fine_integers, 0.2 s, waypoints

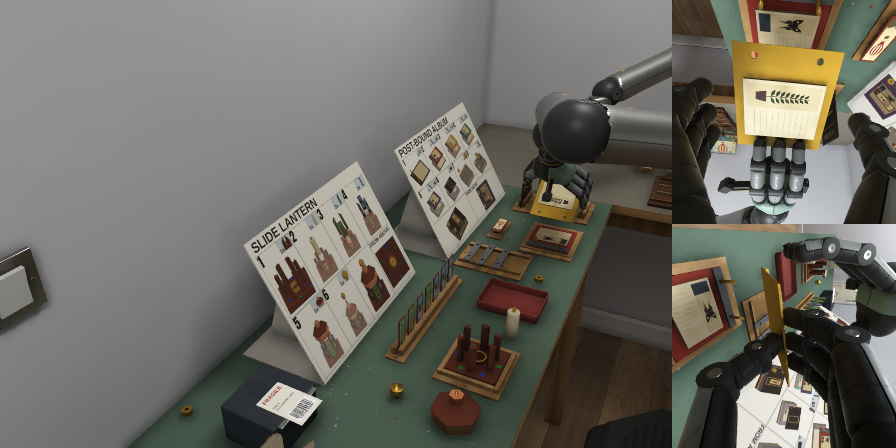R 442 -82 164, 1 91 -42, 0 42 91, 0, tips 0 -9 145, 23 6 147, 0 6 147, -23 7 147. L 443 -10 157, -1 -59 -81, 100 0 -1, 115, tips 0 67 145, 23 -66 146, 0 -66 147, -23 -66 147. Base. Camera 213 1349 785, 47 -75 -47, -86 -51 -5
44180,-8155,16351,104,26465,16815,0,0,-938,14502,2303,647,14699,0,619,14710,-2303,690,14663,44281,-1036,15712,18605,18622,-6137,11524,0,6709,14527,2303,-6603,14647,0,-6586,14673,-2303,-6625,14671,0,0,0

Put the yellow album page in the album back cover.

44161,-8131,16368,92,26459,16816,5,0,-443,14297,2303,395,14601,0,85,14468,-2303,422,14539,44222,-1160,15289,18590,18523,-6208,11554,0,6660,14529,2303,-6662,14649,0,-6530,14662,-2303,-6678,14673,4,-1,3
